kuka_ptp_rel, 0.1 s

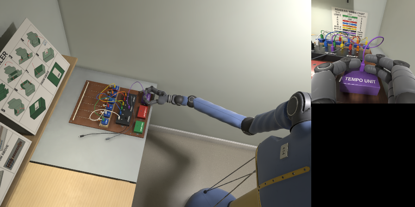R joints -3 19 20 77 -21 10 100, 808 -612 62, 100 0 -9, 1 -100 9, 9, tips 0 -17 158, 15 13 159, -15 15 160. Torso joints 935. Base. Camera 726 440 1557, -1 -56 -83, -98 -16 12

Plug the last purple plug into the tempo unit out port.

GRIP(18.1)
SET_thumb({thumb_x 0.0, thumb_y -1.0, thumb_z 0.4})
